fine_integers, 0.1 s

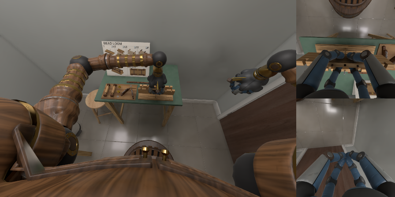R 556 -510 218, 27 -15 -95, 72 -62 31, 5, tips 0 -13 178, 11 0 179, 0 12 178, -12 0 178. L 558 0 111, -1 -1 -100, -77 64 0, 20, tips 0 20 178, 20 1 177, -2 -20 178, -21 -2 178. Base. Camera 104 5 732, 52 6 -85, 12 -99 0
55626,-50984,21766,26073,12043,2680,480,0,-1271,17845,1138,-21,17851,-20,1169,17844,-1190,-30,17806,55795,41,11145,13259,-28345,76,2010,0,1965,17820,2009,119,17722,-170,-2005,17788,-2096,-205,17779,0,0,0

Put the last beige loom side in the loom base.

55624,-50979,21769,26075,12045,2677,0,0,-1052,17739,738,-18,17646,-15,759,17641,-884,-24,17614,55781,34,8774,13262,-28343,93,511,-100,1159,17367,1205,-578,17321,554,-1101,17292,-1101,686,17280,8,0,-1
